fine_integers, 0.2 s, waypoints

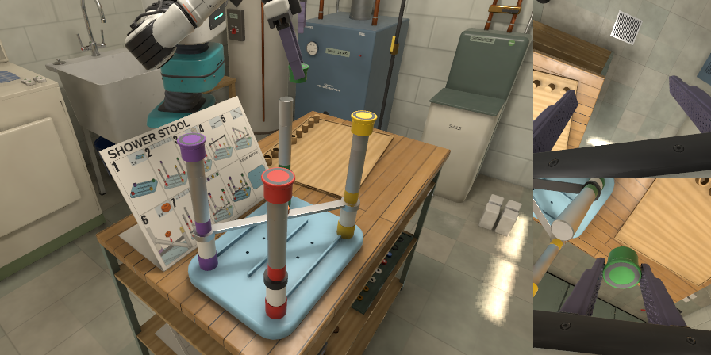R 458 -424 373, 34 2 -94, -3 100 1, 48. L 420 308 340, 0 0 -100, 0 100 0, 128. Base. Camera 504 -1269 618, -12 82 -55, 99 15 0
45756,-42369,37293,-341,27905,191,4804,41987,30804,34045,-22,31409,-23,12800,0,0,0

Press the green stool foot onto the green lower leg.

44003,-50209,38046,-370,27905,87,3805,41899,30790,34040,-21,31410,-1,12800,-1,4,4
